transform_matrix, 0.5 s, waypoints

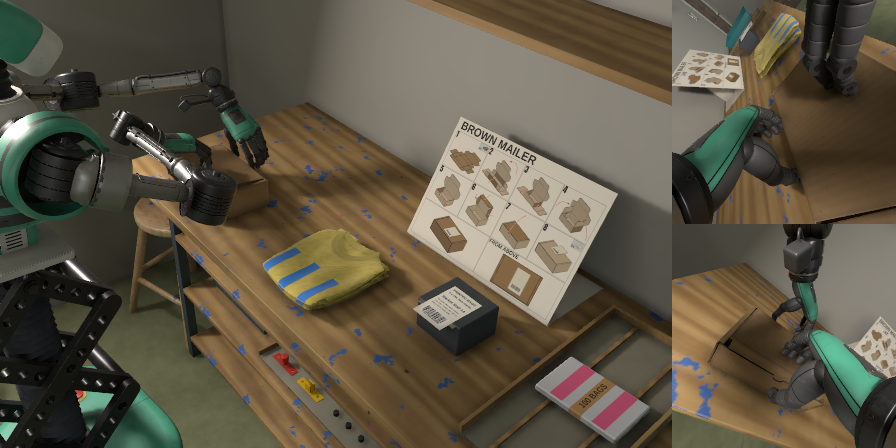R 453 15 96, 22 -1 -98, 97 -14 22, 58, tips 15 12 124, 21 84 126, 4 86 125, -12 82 121, -28 84 109. L 611 -3 69, 15 -1 -99, 9 100 0, 68, tips 15 -6 124, 21 -89 125, 4 -88 125, -12 -89 121, -28 -91 109. Base. Camera -389 -1398 1060, 56 59 -58, 72 -69 0
right matrix: 0.135 0.966 0.219 0.453 0.991 -0.135 -0.014 0.015 0.016 0.219 -0.976 0.096; gripper: 0.058; thumb: 0.015 0.012 0.124; index: 0.021 0.084 0.126; middle: 0.004 0.086 0.125; ring: -0.012 0.082 0.121; little: -0.028 0.084 0.109
left matrix: -0.984 0.094 0.151 0.611 0.094 0.996 -0.010 -0.003 -0.151 0.005 -0.988 0.069; gripper: 0.068; thumb: 0.015 -0.006 0.124; index: 0.021 -0.089 0.125; middle: 0.004 -0.088 0.125; ring: -0.012 -0.089 0.121; little: -0.028 -0.091 0.109
base: 0.000 0.000 0.000

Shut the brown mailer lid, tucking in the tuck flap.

right matrix: 0.136 0.972 0.192 0.452 0.990 -0.137 -0.007 0.016 0.019 0.191 -0.981 0.091; gripper: 0.055; thumb: 0.015 0.013 0.124; index: 0.021 0.083 0.126; middle: 0.004 0.082 0.125; ring: -0.012 0.083 0.122; little: -0.027 0.084 0.109
left matrix: -0.983 0.100 0.151 0.612 0.099 0.995 -0.009 -0.003 -0.151 0.007 -0.988 0.075; gripper: 0.060; thumb: 0.015 -0.011 0.124; index: 0.021 -0.081 0.126; middle: 0.004 -0.083 0.125; ring: -0.012 -0.083 0.121; little: -0.028 -0.085 0.110
